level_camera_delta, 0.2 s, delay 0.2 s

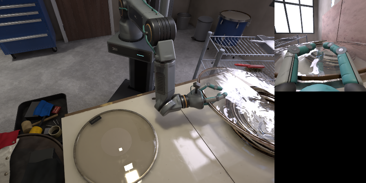R 378 501 490, 97 -19 11, 19 47 -86, 14, tips 0 -23 146, 18 7 149, -4 2 135. Camera 655, 1 71 71, 100 -1 0

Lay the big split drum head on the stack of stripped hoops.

R498510500502501505507t500503501i503510498m515492486
